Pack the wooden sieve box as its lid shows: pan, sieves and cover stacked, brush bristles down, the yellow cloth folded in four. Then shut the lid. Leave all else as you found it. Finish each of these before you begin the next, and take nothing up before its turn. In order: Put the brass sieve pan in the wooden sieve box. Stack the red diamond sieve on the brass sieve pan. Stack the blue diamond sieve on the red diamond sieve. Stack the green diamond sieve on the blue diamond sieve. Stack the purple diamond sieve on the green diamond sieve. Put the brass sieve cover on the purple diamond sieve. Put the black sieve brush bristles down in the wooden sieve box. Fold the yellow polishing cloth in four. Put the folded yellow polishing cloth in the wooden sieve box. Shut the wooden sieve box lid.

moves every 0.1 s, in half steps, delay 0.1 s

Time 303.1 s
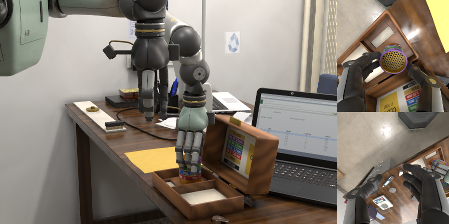C514 R489560504500600500509500600046t500467645i523531646m500531646r477531646e422472476 L515610569501600500534500594056t500538645i523464646m500464647r477422645e475511626

L497486503r500484491
L497466503r500485490
L499456504r500487491
L497456501r500491493
L497466501
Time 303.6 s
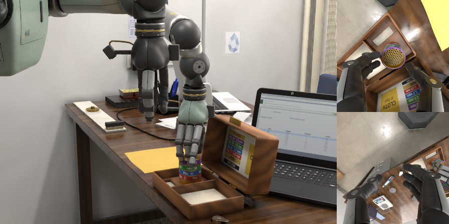C514 R489560504500600500509500600046t500467645i523531646m500531646r477531646e422472476 L515603569501600500534500594058t500539645i523463646m500463647r477402633e475506628

Lr500497497
L497496503r500499499
hold
Lr500497497
Lt500502501i500496501m500498501
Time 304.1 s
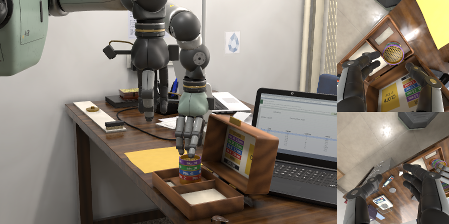C514 R489560504500600500509500600046t500467645i523531646m500531646r477531646e422472476 L515600569501600500534500594058t500539645i523463646m500463647r477400631e475505628

Lt500511503i500483502m500489502r500497497
Lt500521503i500462499m500476502
Lt500530501i500445487m500468500
Lt500528498i500452482m500472498
Li500475488
Lt500511497i500487491
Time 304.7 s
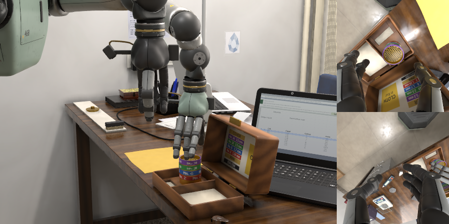C514 R489560504500600500509500600046t500467645i523531646m500531646r477531646e422472476 L515600569501600500534500594115t500565648i523412640m500433649r477399631e475505628

Li500493494m500498499
Lt500503499
L493498517t500498499m500503499r500498498
L481500538500502500500t500494500m500507500
L470504566500504500500t500490500m500510500
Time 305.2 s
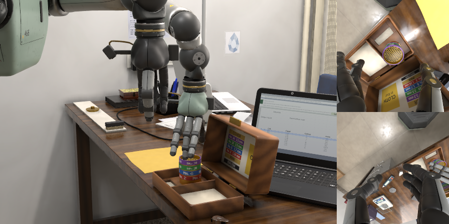C514 R489560504500600500509500600046t500467645i523531646m500531646r477531646e422472476 L515600570501600500534500594126t500574645i523398630m500427647r477400631e476505630

L459506590499504502500t500489500m500511500
L453506600499506502500t500491500m500511500e520488607
L452506604500506500500t500492500m500511500
L450506604500506500500t500494500m500511500
L451506602499506502500t500494499m500511500
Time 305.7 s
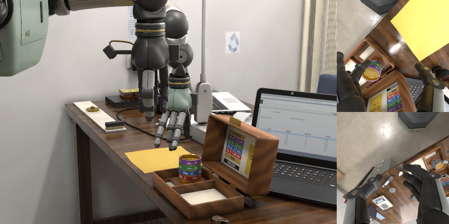C514 R489560504500600500509500600046t500467645i523531646m500531646r477531646e422472476 L505602593501600500538500592100t500561646i523398629m500443647r477400632e482502658

L452506602501506503500t500494499m500511498
L454506603502506501500t500493499m500511493
L452508602500506500500t500492499m500511489e479496592
L452508604t500491500m500511487e472494594
L452506602499504502500t500491497m500510490
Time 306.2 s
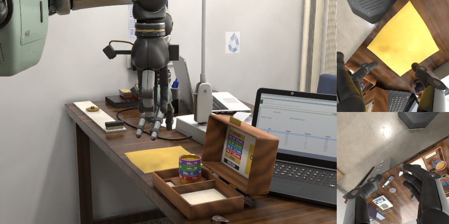C514 R489560504500600500509500600046t500467645i523531646m500531646r477531646e422472476 L492604620501600500543500590074t500552645i523398629m500461641r477400632e479502686

L452508604501506503500t500491494m500510494
L452508602502506501500t500491490m500510497
L453508600500506500500t500490488m500503499
L452506602500506500500t500490489m500503500e435500591
L452506604500506500500t500490493m500502500
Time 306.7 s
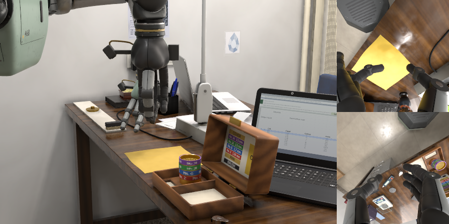C514 R489560504500600500509500600046t500467645i523531646m500531646r477531646e422472476 L479607651500600500548500588044t500536634i523398629m500474631r477400632e463502718

L453508600500506500500t500492496
L453508600502504501500t500493499
L452508602502504501500t500505503m500502499
L452508602502506501500t500497501m500501500r500496496
L451508602500506500500
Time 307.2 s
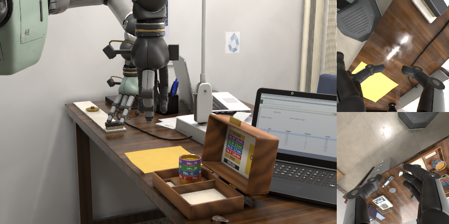C514 R489560504500600500509500600046t500467645i523531646m500531646r477531646e422472476 L468609676500600500552500586033t500527629i523398629m500477631r477400632e442505737

L454506599500506500500
L452506602502506501500
L452506602502506501500
L453508600
L454508599502504501500e391506505
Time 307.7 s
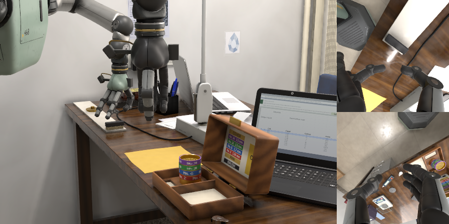C514 R489560504500600500509500600046t500467645i523531646m500531646r477531646e423472476 L455611704500600499557500582030t500525629i523398629m500477631r477400631e405513749

L453508600502506501500e406486499
L453506600502506501500e418476495
L453506600502506501500e428486489
L453506600500506500500
L453508600500506500500
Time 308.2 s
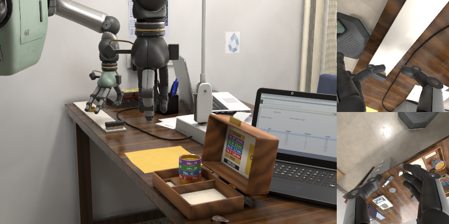C514 R489560504500600500509500600046t500467645i523531646m500531646r477531646e423472476 L442614734500600500561501579030t500525629i523398629m500477631r477400631e375511747

L453508600501506498500
L451508600503506499500e464496488
L451506600502506501500e475498492
L454506599e489496496
L454506599500504500500e496496499
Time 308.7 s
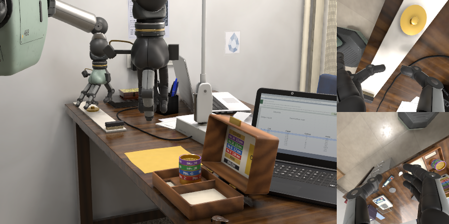C514 R489560504500600500509500600046t500467645i523531646m500531646r477531646e423472476 L431616759500600500565500576030t500525629i523398629m500477631r477400631e367509745

L457506587500506500500e501496503
L469504564e508496502
L481500540503502499500e504496501
L491498514
hold
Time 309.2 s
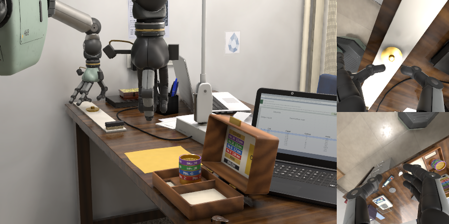C514 R489560504500600500509500600046t500467645i523531646m500531646r477531646e423472476 L422618779500600499568500573030t500525629i523398629m500477631r477400631e368508745

L499498497
hold
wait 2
L499498496
L500498494
hold
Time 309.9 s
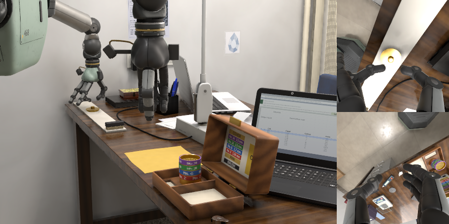C514 R489560504500600500509500600046t500467645i523531646m500531646r477531646e423472476 L422618779500600500568500573030t500525629i523398629m500477631r477400631e367508745

hold
hold
L495520496
L491540495
L491544495
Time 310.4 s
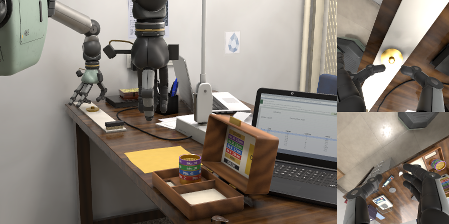C514 R489560504500600500509500600046t500467645i523531646m500531646r477531646e423472476 L421621778500600500568500573030t500525629i523398629m500477631r477400631e368508745

L495536496e511514504
L499520497e506514502
L497508497
Lt500499501m500503501r500497498
Lt500497501m500504501
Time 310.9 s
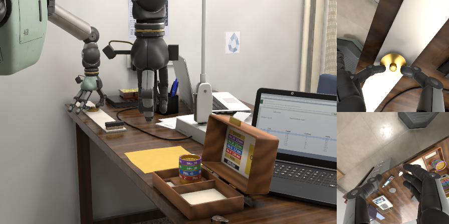C514 R489560504500600500509500600046t500467645i523531646m500531646r477531646e423472476 L421627778501600500568499574029t500524628i523398629m500478629r477400631e369511746

hold
Lt500497501m500503501
Lt500497501m500503501
Lm500503501
L496506499t500497501m500503501
Lm500503502
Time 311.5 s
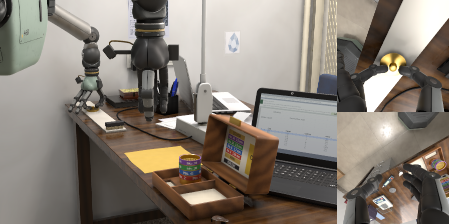C514 R489560504500600500509500600046t500467645i523531646m500531646r477531646e423472476 L421627778501600500568499573019t500520628i523398629m500484629r477397629e369511746

Lt500497502m500503502
Lt500497502m500503502
Lt500497501m500498501
Lt500497501m500497501
Lt500501500i500500501m500501500
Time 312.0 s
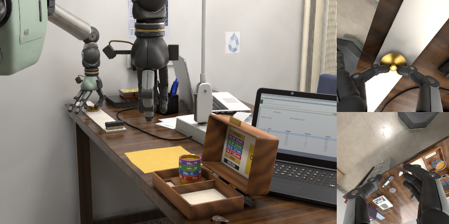C514 R489560504500600500509500600046t500467645i523531646m500531646r477531646e423472476 L421627778501600500568499573012t500516628i523398629m500486629r477397629e369511746

Lt500499500i500502502m500505499r500505504
L496492499t500501500i500506505r500506505
L496468499t500500501i500506505r500506505
L502442494t500499500i500506505r500506505
L506426481i500506505m500502500r500506505
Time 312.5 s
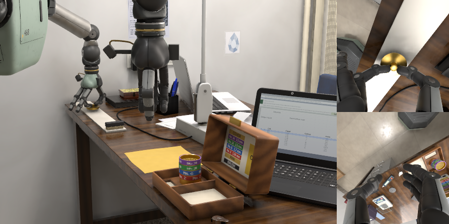C514 R489560504500600500509500600046t500467645i523531646m500531646r477531646e423472476 L421623778500600500568500573011t500517628i523402633m500488629r477403634e368510745

L516436457500498500500i500507505r500507505e478490491
L530462428500496500500i500505503r500503502e487502494
L542482408500494500500t500497500m500503499e500506500
L546490401500494500500t500497499i500503501m500504498r500501500e513506504
L544492401500494500500i500503502m500505498r500503502e521508507
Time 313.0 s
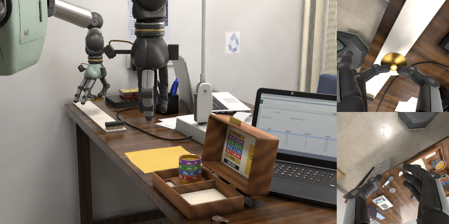C514 R489560504500600500509500600046t500467645i523531646m500531646r477531646e423472476 L428611761501600500565499576011t500517629i523410638m500488630r477409638e364508744

Re501498503 L542492402t500497499i500504503r500505503e536496513
L542492402498496499500r500505503e546486515
L543492398498494499500i500503502e554494515
L544490403500494500500e558506516
L544492401500494500500t500497498i500502501m500506497r500502501e571514514
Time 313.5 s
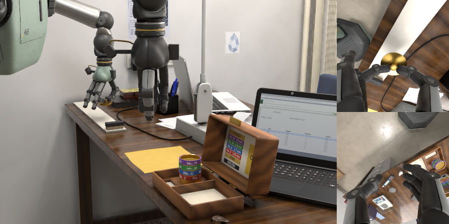C514 R489560504500600500509500600046t500467645i523531646m500531646r477531646e423471476 L440610735500600500561499579010t500516629i523414641m500488630r477414641e373507747

L543490405498494499500i500502501r500502501e580512513
L544492401498494499500t500497499m500505498e593512511
L544492401e603512506
L542492400500496500500
L541490404500494500500i500501501m500506497r500501501
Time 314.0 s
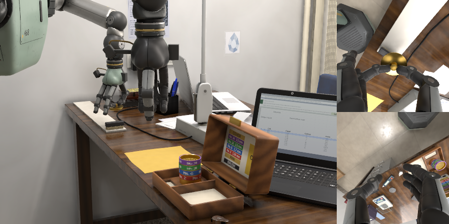C514 R489560504500600500509500600046t500467645i523531646m500531646r477531646e423472476 L453608708500600500558500582010t500516629i523416642m500488631r477416642e396510750

L543492400498494499500i500501500m500505497
L544492403498494499500m500506497r500501500
L544490401498494499500i500501500r500501500e629502457
L544490401500494500500m500505497e628494449
L544490403500496500500i500499500r500499500e626480435
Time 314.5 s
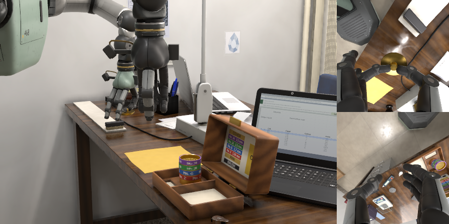C514 R489560504500600500509500600046t500467645i523531646m500531646r477531646e423472476 L465605681500600500553500585010t500516629i523417643m500488631r477418643e428513743

Re504502501 L539492403498496499500m500506497e619464425
L541490404498494499500m500505497e607456415
L543490407500494500500i500499499m500504498r500499499e596468411
L544492403500494500500i500498499m500505497r500498499e586482408
L544492403498494499500m500504498e572492406
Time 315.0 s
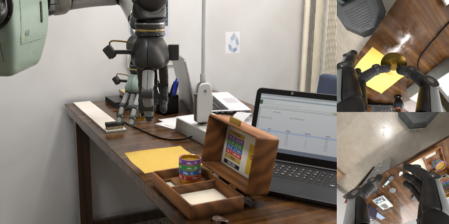C514 R489560504500600500509500600046t500467645i523531646m500531646r477531646e422472476 L477603655500600501549500587010t500516629i523416642m500488631r477416642e459504722

L541492404498496499500t500498499i500497498r500496498e562492404
L542490402498496499500i500497498r500496498e556476396
L543490405498494499500i500496498r500496497e548478398
L543490405498494499500e539490403
L543492405498496499500
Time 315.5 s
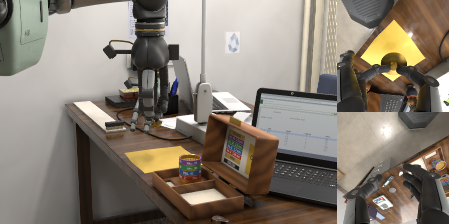C514 R489560504500600500509500600046t500467645i523531646m500531646r477531646e422472476 L489601628500600500544500590010t500516629i523411639m500488631r477411640e475499696

L543492405500496500500
L543492405500494500500i500498499r500499499
L541492406499494497500e513500399
L541490406499494497500i500497498e505484392
L543490405i500496497e499486386
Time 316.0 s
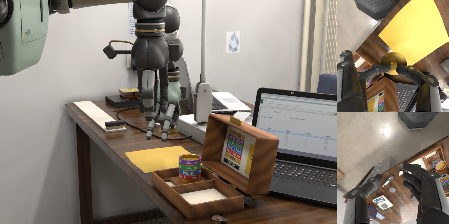C514 R489560504500600500509500600046t500467645i523531646m500531646r477531646e422472476 L501600602500600500540500592010t500516629i523408638m500488631r477410638e482500670

L546490403499496497500e492500386
L543492405498494499500e486514386
L542492408500494500500e476518379
L536492421501494498500
L525492441499496497500
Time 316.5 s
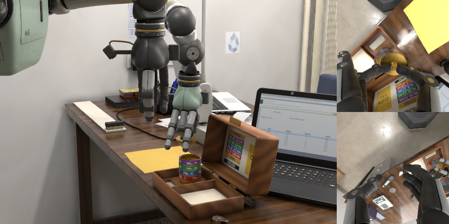C514 R489560504500600500509500600046t500467645i523531646m500531646r477531646e422472476 L513598575499600501535500594010t500516629i523405636m500488631r477410638e479500639

L515494465
L506496489
hold
L499498504
hold
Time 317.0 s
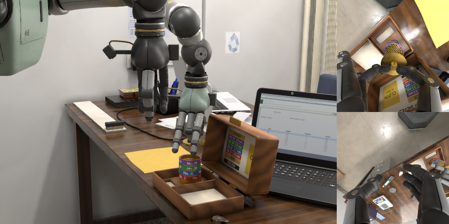C514 R489560504500600500509500600046t500467645i523531646m500531646r477531646e422472476 L516597568500600500534500594010t500516629i523405636m500488631r477410638e475502627

hold
hold
hold
L496498507
L495498509
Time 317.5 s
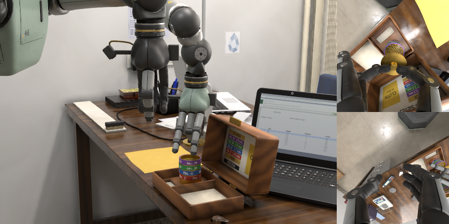C514 R489560504500600500509500600046t500467645i523531646m500531646r477531646e422472476 L516597568500600500534500594010t500516629i523405636m500488631r477410638e474502626

hold
hold
hold
L489516503
L482532503
L484534503
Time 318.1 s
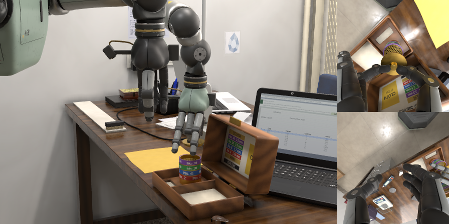C514 R489560504500600500509500600046t500467645i523531646m500531646r477531646e422472476 L515599569500600500534500594010t500516629i523405636m500488631r477410638e475503628

L492526504
L494522504
L497518503
L497516503
L497512501
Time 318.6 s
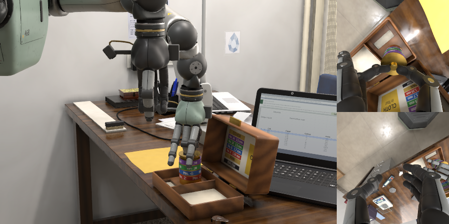C514 R489560504500600500509500600046t500467645i523531646m500531646r477531646e422472476 L513606569500600500534500594010t500516629i523405636m500488631r477410638e475507628

L497506501
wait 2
Lt500499500m500502499
Lt500499500m500501500
Lt500501500m500499500
hold
Lt500502500m500499500
Lt500502500m500498500
Lt500506500m500494500r500499500
Lt500509501i500496497m500490500r500494496
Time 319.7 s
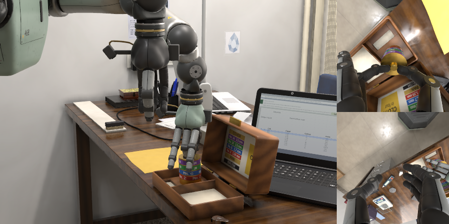C514 R489560504500600500509500600046t500467645i523531646m500531646r477531646e422472476 L513608569500600500534500594014t500518629i523405636m500487630r477410638e475509628

Lt500509501i500495496m500489500r500492494
Lm500491500r500491493
Lt500505500i500496496m500497500r500493495
Li500496497m500501500
L499488504t500499500m500501500r500497498
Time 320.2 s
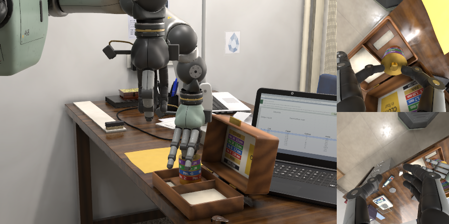C514 R489560504500600500509500600046t500467645i523531646m500531646r477531646e422472476 L513608569500600500534500594033t500527629i523401632m500476630r477398630e475509628

L499468504t500497500
L499456502t500494499i500499499m500502499r500501501
L497454503t500494499i500505504m500504498r500504504
L497466503t500498501i500499499m500502501r500499499
Lt500501500i500500499m500501500r500499499
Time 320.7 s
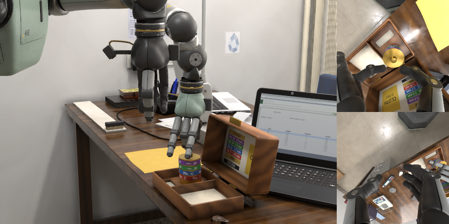C514 R489560504500600500509500600046t500467645i523531646m500531646r477531646e422472476 L513600569500600500534500594026t500522628i523400631m500479629r477400631e476504629

Lt500502501i500497497m500499502r500497497
L497498503t500501500i500499499m500501500r500499499
Lt500498499i500501502m500505499r500503502
Lt500499500i500499500m500501500r500499500
Lm500499500 B499498504
B497494516
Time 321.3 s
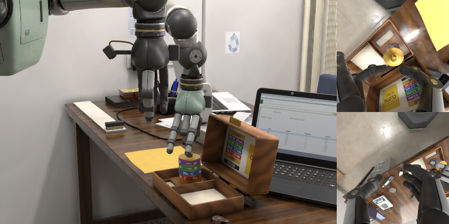C514 R489560504500600500509500600046t500467645i523531646m500531646r477531646e423472476 L513599569500600500534500594023t500522628i523398630m500481630r477399630e476503629

B495487533
B493481547
B492476558
B491473565
B491472568
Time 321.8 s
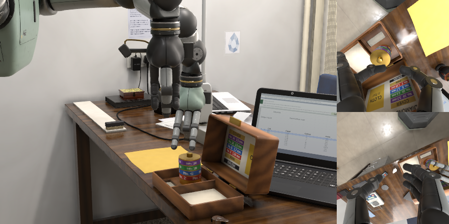C514 R498560513500600500495500600046t500467645i523531646m500531646r477531646e436472476 L513599581500600500521500598026t500523629i523398630m500479630r477398629e468503635

B491475563
B492478556
B494483545
B497489527
B499496510
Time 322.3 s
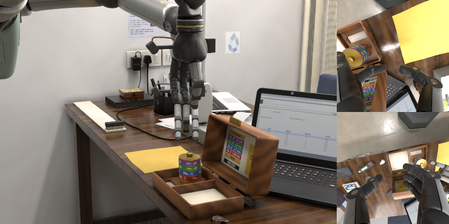C514 R510560530500600500474500596046t500467645i523531646m500531646r477531646e458472481 L511599600500600500499500600026t500523629i523398630m500479630r477398629e455503643

hold
hold
hold
hold
hold
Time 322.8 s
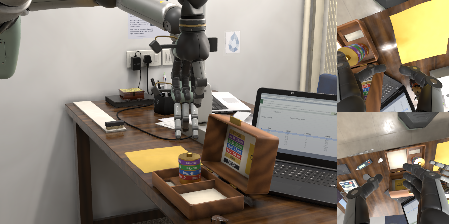C514 R511560532500600500472500596046t500467645i523531646m500531646r477531646e460472481 L510599601500600500497500600026t500523629i523398630m500479630r477398629e454503644

hold
hold
hold
E497502
E480511
E453524
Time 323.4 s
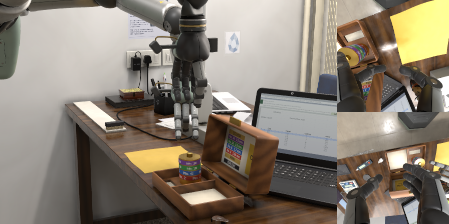C514 R511560531500600500472500596046t500467645i523531646m500531646r477531646e460472481 L510599601500600500497500600026t500523629i523398630m500479630r477398629e454503643

E431536
E428538
E446528
hold
hold
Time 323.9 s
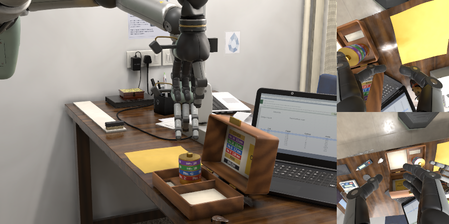C514 R512560531500600500472500596046t500467645i523531646m500531646r477531646e460472481 L510599601500600500497500600026t500523629i523398630m500479630r477398629e454503643

hold
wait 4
Lt500504505m500496505
Lt500517514m500482514
Lt500537518m500462517
Lt500543513m500458512
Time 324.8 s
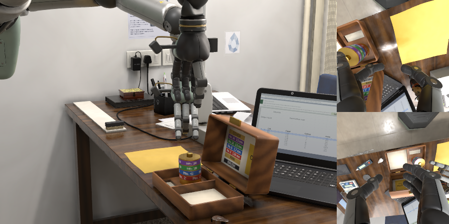C514 R511560531500600500472500596046t500467645i523531646m500531646r477531646e460472481 L510599601500600500497500600056t500536641i523398630m500463643r477398629e454503643

Lt500536505m500464503
Lt500524499m500480499
Lt500512498
Lt500506498m500497499
Lt500501499m500501500
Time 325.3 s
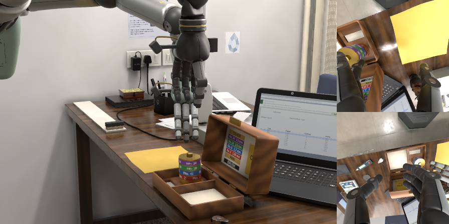C514 R511560531500600500472500596046t500467645i523531646m500531646r477531646e460472481 L510599601500600500497500600126t500574646i523398630m500427647r477398629e454503643

L486500516499498497500t500497499m500505500
L473502539500496494500t500494499m500508500
L459504562500494489500t500491500m500510500
L446508579499492485500t500489500m500510500
L439508587497490484500t500490500m500510500
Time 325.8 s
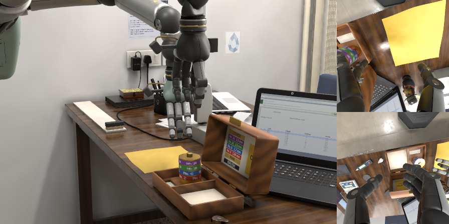C514 R512560531500600500472500596046t500467645i523531646m500531646r477531646e460472481 L505600610506600500494500600113t500567645i523398630m500436647r477398629e453502657

L439508589499488485500t500492500m500511500e463496614
L439508587499490485500t500494500m500511500e457496602
L440508585499490485500t500494500m500511500e450502599
L439510587498490487500t500494499m500511499e442506598
L439510589499490485500t500493499m500511499e435502593
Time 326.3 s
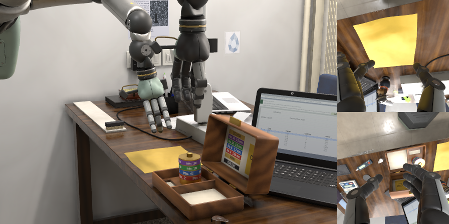C514 R512560531500600500472500596046t500467645i523531646m500531646r477531646e460472481 L488603636522598500483504598084t500555646i523398630m500454647r477398629e438501694

L439510589499490485500t500492500m500511500
L439510589499490485500t500491500m500511501
L442510585499490485500t500491500m500512501
L442510585501490485500t500491500m500511500
L439510587501490485500t500491500m500505500e395512569
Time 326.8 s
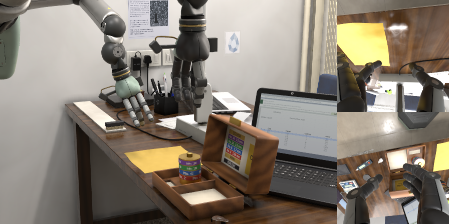C514 R511560531500600500472500596046t500467645i523531646m500531646r477531646e460472481 L474605658535594502475507597060t500546645i523398630m500468647r477398629e421503713

L439510587499490485500t500491500m500504500
L441510587499490485500t500490500m500502500
L442512585499490485500t500489500
L442510585499490485500t500498499m500504499e337536533
L440510585499490485500t500496499i500502502m500509498r500504504
